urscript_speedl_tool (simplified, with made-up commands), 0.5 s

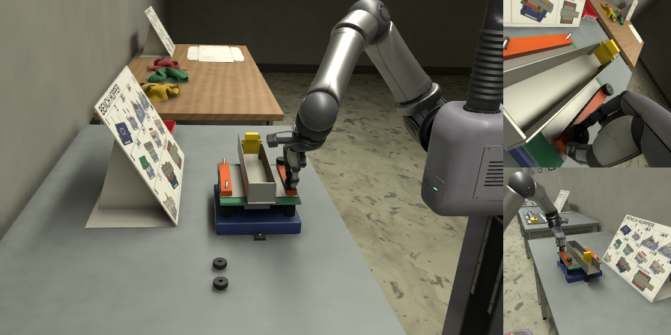R 99 411 937, 0 100 0, -19 0 98, 12, tips 13 22 104, 12 56 106, 6 38 53, -9 36 47. Base. Camera 522, 1 38 92, 100 -4 0

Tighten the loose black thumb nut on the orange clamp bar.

speedl(in_tool([-0.011, -0.001, -0.025, 0.01, -0.01, -2.16]), a=5)
rq_move(190)
set_thumb([0.000, -0.014, 0.000])
set_index([0.001, 0.017, -0.001])
set_middle([0.000, -0.002, 0.010])
set_ring([0.000, -0.004, 0.010])
set_base([0.000, 0.000, 0.000])
